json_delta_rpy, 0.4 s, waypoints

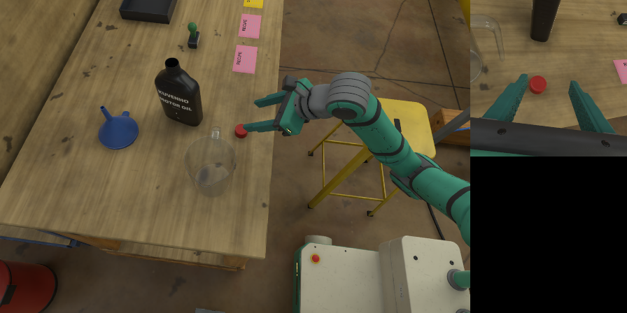R 439 -353 955, 62 -26 -74, -27 -96 11, 70. Camera 457 83 1577, 3 -44 -90, -99 -12 3

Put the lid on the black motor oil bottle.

{"arm": {"position": {"x": 3.5, "y": 9.0, "z": 1.8}, "rotation": {"roll": 6.3, "pitch": -1.1, "yaw": 19.7}}}
